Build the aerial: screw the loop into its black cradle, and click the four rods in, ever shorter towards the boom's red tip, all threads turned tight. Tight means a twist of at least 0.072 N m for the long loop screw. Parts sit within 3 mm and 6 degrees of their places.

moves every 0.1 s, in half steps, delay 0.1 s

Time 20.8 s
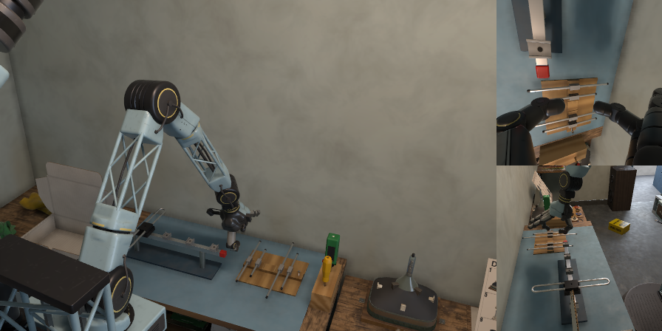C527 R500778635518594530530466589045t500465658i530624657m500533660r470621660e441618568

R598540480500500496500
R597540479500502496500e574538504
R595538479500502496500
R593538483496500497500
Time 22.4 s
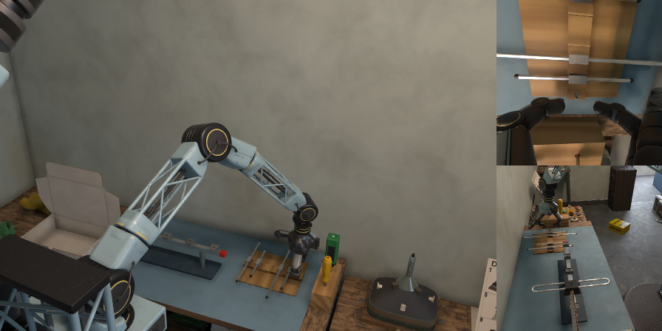C527 R555801625503600507533493594045t500465658i530622659m500533660r470621660e473656587

R496530502t500510500m500490500r500504496e506518508
R499524498t500512500m500489500e507514505
R499516498t500500499m500499500
R500512500t500501499i500503497m500497498r500503498
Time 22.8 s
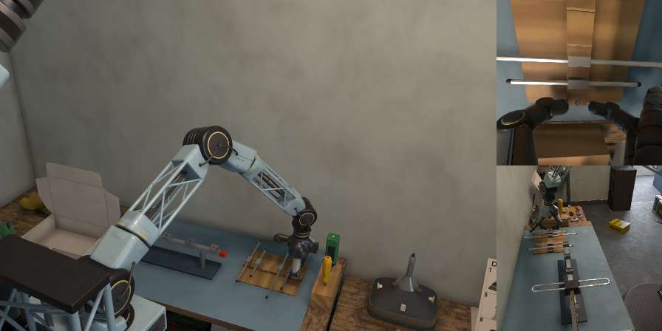C527 R554806625503600507534493594027t500473658i530620661m500523660r470620661e474659588

Rt500498500i500505496m500498500r500505496
Rt500503501m500496501
Rt500505500m500497501
Rt500506500
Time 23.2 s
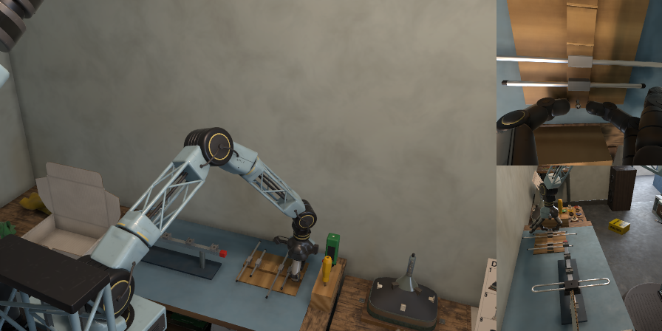C527 R554808625503600507534493594024t500473658i530621660m500520660r470623658e474660588

Rt500501500
Rt500501499i500500499m500496498r500499500
Rt500501500i500502498m500497500r500501499
Rt500504500m500496500r500502498
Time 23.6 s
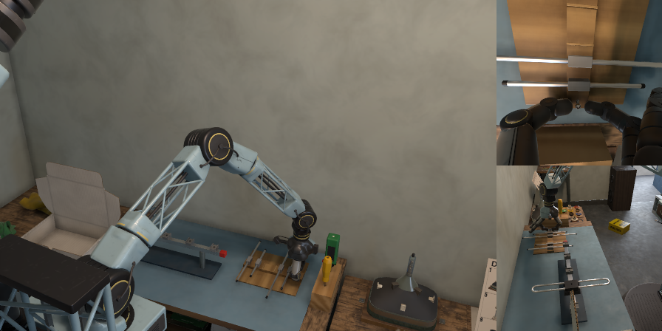C527 R554808625503600507534493594018t500477658i530622659m500518660r470623659e474660588

Rt500505500m500496501
Rt500505500m500496500
Rt500504500m500495500
Rt500504500m500495500
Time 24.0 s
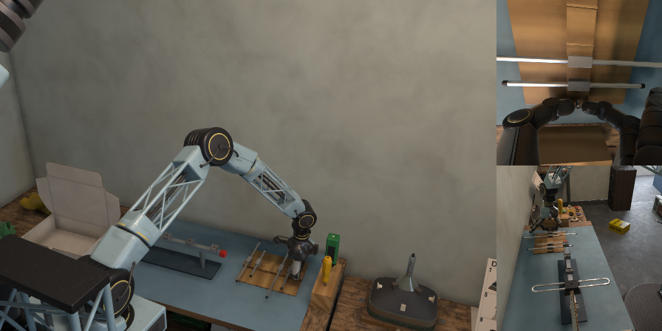C527 R554808625503600507534493594008t500482658i530622660m500513660r470621660e474660588

Rt500499500m500499500
Rt500501499i500501499m500498498r500502498
Rt500501498i500497502m500497497r500498501
Rt500503498i500495504m500496498r500496503
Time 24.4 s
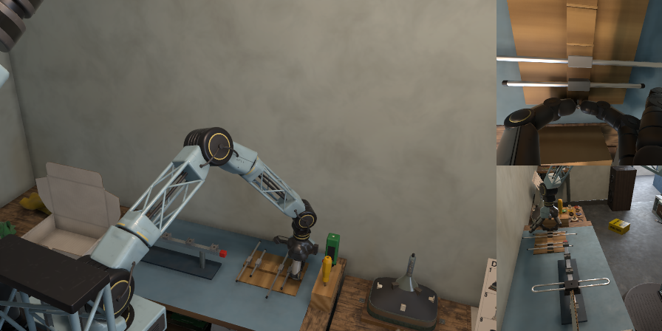C527 R554808625503600507534493594006t500482658i530622660m500512660r470621660e474660588

R500496500t500503499i500496503r500496503
R500490500i500499501r500499501
R495470503r500501499
R486450503i500501499
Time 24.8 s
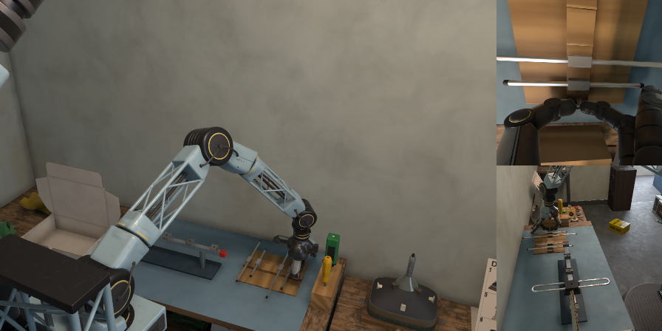C527 R554807625503600507534493594005t500483658i530613667m500511660r470612667e474659588

R459438508
R430438512r500497502
R413438519i500498501r500495503e425440499
R408438519i500496502e419442497
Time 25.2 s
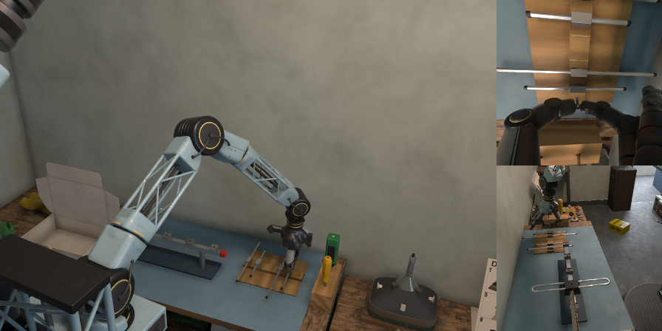C527 R546795627503600507534492594005t500483658i530613666m500511660r470614666e466648586

R408440519i500496503r500496502e422444493
R410440518i500495503r500496502e425448490
R408444519e426452487
R405450521i500498501e425456485
